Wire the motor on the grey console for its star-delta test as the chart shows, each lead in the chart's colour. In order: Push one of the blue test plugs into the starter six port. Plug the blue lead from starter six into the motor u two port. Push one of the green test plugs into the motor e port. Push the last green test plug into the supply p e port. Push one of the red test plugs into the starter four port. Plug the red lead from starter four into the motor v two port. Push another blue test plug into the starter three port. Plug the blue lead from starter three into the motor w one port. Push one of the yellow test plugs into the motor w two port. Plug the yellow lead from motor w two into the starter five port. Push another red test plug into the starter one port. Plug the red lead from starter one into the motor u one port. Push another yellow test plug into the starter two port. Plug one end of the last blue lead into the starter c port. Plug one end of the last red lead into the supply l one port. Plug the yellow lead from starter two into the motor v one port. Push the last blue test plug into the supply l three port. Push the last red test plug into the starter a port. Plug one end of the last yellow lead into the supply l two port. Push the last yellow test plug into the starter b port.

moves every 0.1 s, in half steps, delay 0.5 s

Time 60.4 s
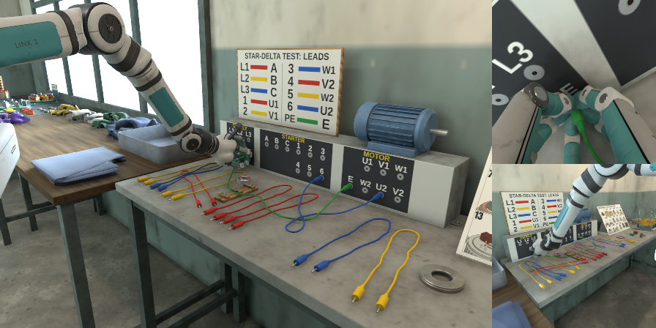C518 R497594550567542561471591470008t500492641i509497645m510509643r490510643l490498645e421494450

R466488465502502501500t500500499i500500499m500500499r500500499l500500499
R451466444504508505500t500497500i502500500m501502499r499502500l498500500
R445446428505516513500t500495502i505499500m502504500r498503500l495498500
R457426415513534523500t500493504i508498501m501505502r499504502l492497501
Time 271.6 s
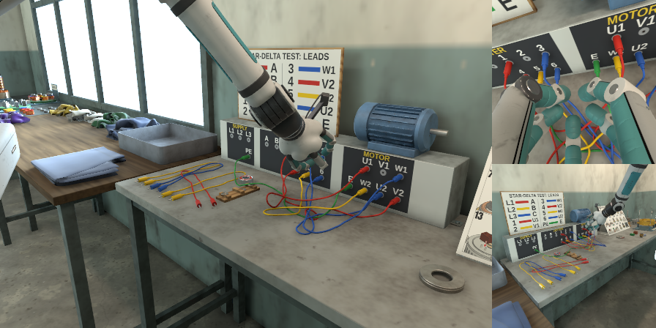C518 R538566463544560567495576435027t500480645i520494646m513517646r487517646l480494646e444458397

R388500530455406469500
R390504529457406471500
R390516529459406472500
R388532530459404475500
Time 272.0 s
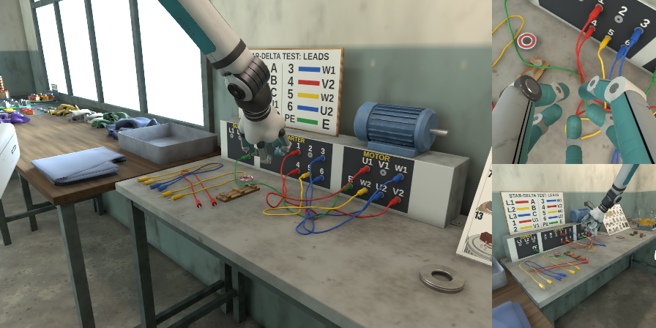C518 R510565470517577562555544429028t500478646i521493646m513518646r487518646l479494646e433448399

R388544530460406477500
R393554529464416482500
R401560524467426487500
R423552517474444492500
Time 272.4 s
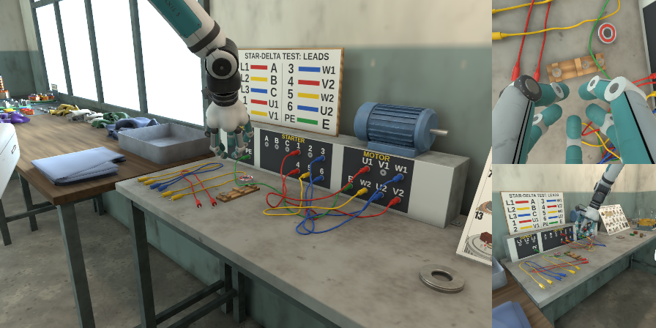C518 R486566476501592540597509476028t500478646i521493646m513518646r487518646l479494646e423442405

R444536510483466496500
R471518504493484500500
hold
R499498497
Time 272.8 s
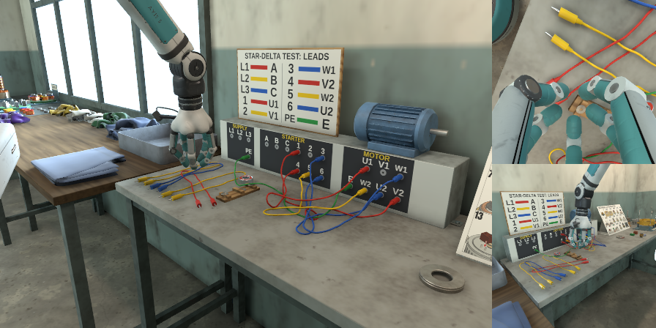C518 R461578482499599511591496542028t500478646i521493646m513518646r487518646l479494646e416444416

hold
hold
hold
R493526493500498500500
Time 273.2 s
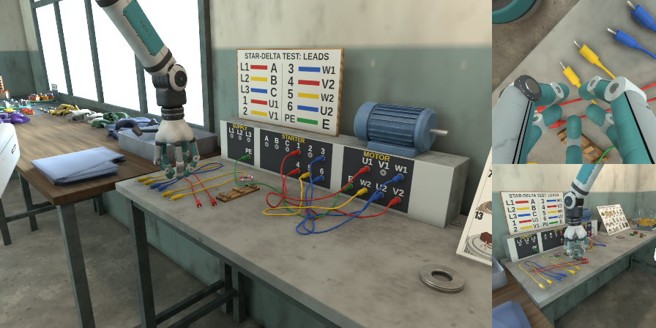C518 R451585484501600499579500562028t500478646i521493646m513518646r487518646l479494646e412448425

R488552489502494501500
R488558492
R493552495
R496542495
R498530496
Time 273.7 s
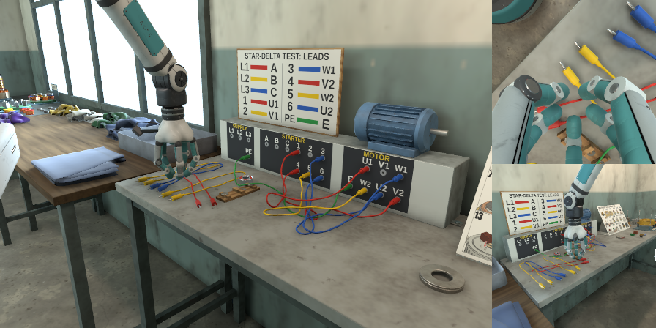C518 R451585484501600500579500562028t500478646i521493646m513518646r487518646l479494646e412448425

R499514497
hold
hold
hold
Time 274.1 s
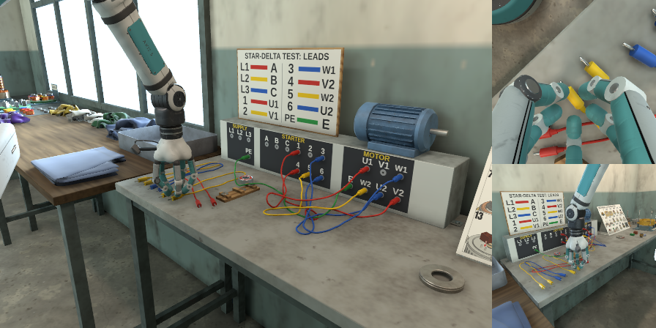C518 R449598482500600500577500564028t500478646i521493646m513518646r487518646l479494646e415454430

R499496497t500503500i497501500m499498500r502497500l503501500
R499490497t500505500i496502500m498497500l505501500
R499486497r503496500
R499484497t500499500i496502500m500501500r500501500l505501500
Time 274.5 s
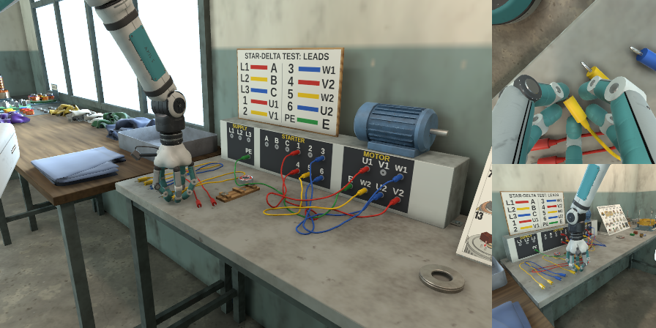C518 R449601482500600500577500564029t500478646i521493646m513518646r487518646l479494646e416456431

R498488499i496501500r500501500l505501500
R498492499i495501500l505502500
Ri495501500l505502500
R499496497i495501500l505502500
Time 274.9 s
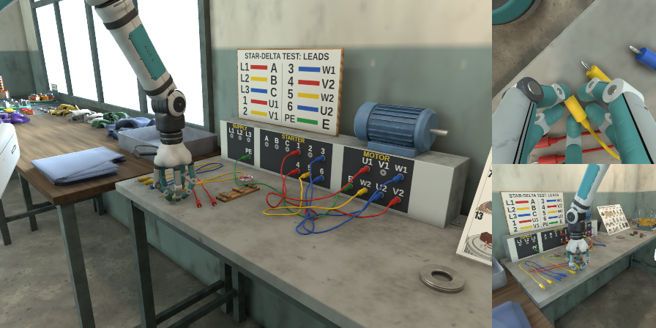C518 R449600482500600500577500564025t500480647i519494646m512516646r488517647l482494647e416456431

Rt500501500i499500499m499499500r501499499l502501499
Rt500503499i497501498m498497499r503497498l504501497
hold
Rr502497499
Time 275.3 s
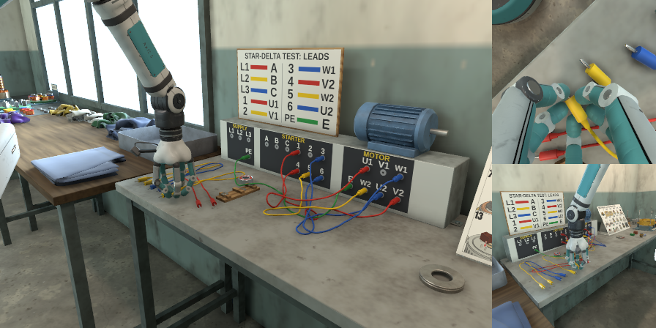C518 R449598482500600500577500564027t500479647i514495647m513518647r487517647l487496647e415454430

Ri497501498
hold
hold
R498498496
